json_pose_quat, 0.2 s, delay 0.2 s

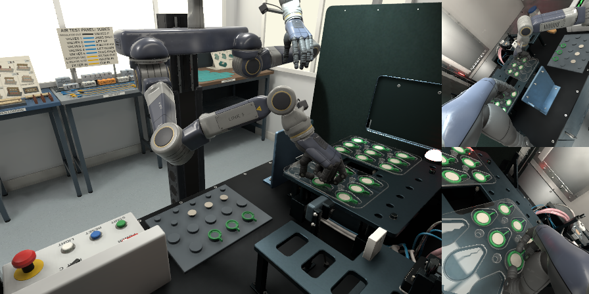R 629 -21 938, 0 0 -100, 91 40 0, 17, tips 17 25 106, 17 68 108, 7 45 62, -10 43 56, -22 42 51. L 310 212 1175, 0 0 -100, -89 47 0, 96, tips 15 12 123, 21 -106 124, 4 -106 125, -13 -107 122, -28 -104 102. Base. Camera 937 -563 1323, -72 54 -44, 60 80 0
{"right": {"position": [0.629, -0.021, 0.938], "rotation": [0.000, 0.546, 0.838, 0.002], "gripper": 0.017, "thumb": [0.017, 0.025, 0.106], "index": [0.017, 0.068, 0.108], "middle": [0.007, 0.045, 0.062], "ring": [-0.010, 0.043, 0.056], "little": [-0.022, 0.042, 0.051]}, "left": {"position": [0.310, 0.212, 1.175], "rotation": [0.001, -0.517, 0.856, 0.002], "gripper": 0.096, "thumb": [0.015, 0.012, 0.123], "index": [0.021, -0.106, 0.124], "middle": [0.004, -0.106, 0.125], "ring": [-0.013, -0.107, 0.122], "little": [-0.028, -0.104, 0.102]}, "base": [0.000, 0.000, 0.000]}

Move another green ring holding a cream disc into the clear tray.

{"right": {"position": [0.628, -0.021, 0.942], "gripper": 0.020, "thumb": [0.017, 0.023, 0.106], "index": [0.017, 0.070, 0.108]}, "left": {"position": [0.311, 0.212, 1.175]}}
